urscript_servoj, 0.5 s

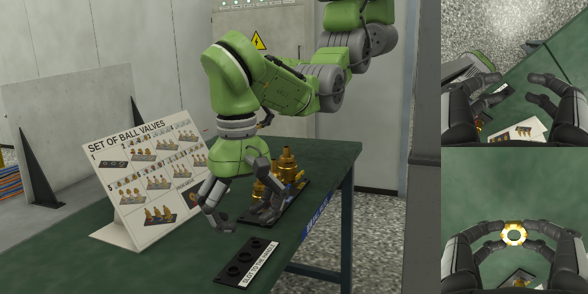R joints 11 -4 54 48 139 120 -89, 522 -281 120, 1 0 -100, -80 -60 -1, 25, tips 18 -22 130, 18 19 131, -18 20 131, -18 -21 131. L joints 83 -4 62 54 120 148 -96, 134 642 221, 0 0 -100, 67 74 0, 37, tips 19 27 130, 18 -26 131, -18 -26 130, -18 26 131. Torso joints 847. Base. Camera -139 1168 532, 48 -83 -29, -87 -48 -8
servoj([0.1892, -0.0776, 0.9500, 0.8368, 2.4272, 2.0953, -1.5532]) # right
rq_move(204) # right
set_thumb([0.018, -0.022, 0.130]) # right
set_index([0.018, 0.019, 0.131]) # right
set_middle([-0.018, 0.020, 0.131]) # right
set_ring([-0.018, -0.021, 0.131]) # right
servoj([1.4546, -0.0645, 1.0874, 0.9416, 2.0927, 2.5838, -1.6701]) # left
rq_move(180) # left
set_thumb([0.019, 0.027, 0.130]) # left
set_index([0.018, -0.026, 0.131]) # left
set_middle([-0.018, -0.026, 0.130]) # left
set_ring([-0.018, 0.026, 0.131]) # left
set_torso([0.847])
set_base([0.000, 0.000, 0.0000])

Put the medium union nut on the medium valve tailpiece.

servoj([-0.1252, -0.5264, 1.3620, 0.9696, 2.3130, 2.2785, -2.2764]) # right
rq_move(235) # right
set_thumb([0.018, -0.016, 0.127]) # right
set_index([0.018, 0.009, 0.126]) # right
set_middle([-0.018, 0.009, 0.126]) # right
set_ring([-0.018, -0.009, 0.125]) # right
servoj([1.4527, -0.0635, 1.0870, 0.9406, 2.0919, 2.5845, -1.6688]) # left
set_thumb([0.019, 0.026, 0.130]) # left
set_index([0.018, -0.027, 0.131]) # left
set_base([0.000, 0.000, -0.0003])
